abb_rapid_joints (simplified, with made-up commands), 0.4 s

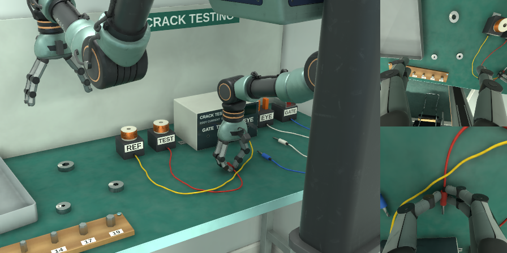R joints 0 -4 75 -5 -74 -79, 395 -205 13, 1 0 -100, 17 98 0, 7, tips 0 -12 142, 12 11 143, -12 12 143. L joints 32 -3 81 -3 -112 91, 566 217 280, 0 0 -100, 0 -100 0, 126, tips 0 75 145, 12 -74 147, -12 -74 147. Torso joints 930. Base. Camera -446 597 616, 73 -57 -38, -61 -79 0
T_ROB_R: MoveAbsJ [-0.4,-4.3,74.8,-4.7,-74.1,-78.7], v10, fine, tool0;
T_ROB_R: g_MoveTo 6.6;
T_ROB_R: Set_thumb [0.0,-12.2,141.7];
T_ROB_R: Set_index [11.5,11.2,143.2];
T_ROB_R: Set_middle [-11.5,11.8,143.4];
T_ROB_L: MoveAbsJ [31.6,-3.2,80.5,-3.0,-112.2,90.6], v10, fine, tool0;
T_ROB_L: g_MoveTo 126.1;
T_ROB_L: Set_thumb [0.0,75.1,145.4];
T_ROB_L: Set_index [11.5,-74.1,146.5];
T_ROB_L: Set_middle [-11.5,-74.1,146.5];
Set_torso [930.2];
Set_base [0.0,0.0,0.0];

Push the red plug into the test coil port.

T_ROB_R: MoveAbsJ [-2.3,-3.9,81.9,-4.1,-79.4,-80.3], v80, fine, tool0;
T_ROB_R: g_MoveTo 0.0;
T_ROB_R: Set_thumb [0.0,1.0,136.6];
T_ROB_R: Set_index [11.5,1.6,140.1];
T_ROB_R: Set_middle [-11.5,1.0,140.0];
T_ROB_L: MoveAbsJ [31.2,-3.2,81.5,-3.0,-112.6,90.5], v20, fine, tool0;
